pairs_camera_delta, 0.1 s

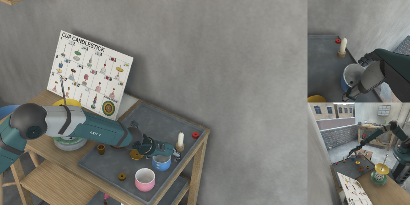R 31 210 1405, -4 50 86, 100 0 5, 92, tips 15 -6 125, 21 101 125, 4 100 125. Base. Camera 1121, 3 -77 -64

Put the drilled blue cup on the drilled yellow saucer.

position x=+0 y=+6 z=+4 rotation rx=+0.1 ry=+0.0 rz=-0.1 grip=+1 thumb thumb_x=+0 thumb_y=+0 thumb_z=+0 middle middle_x=+0 middle_y=+0 middle_z=+0
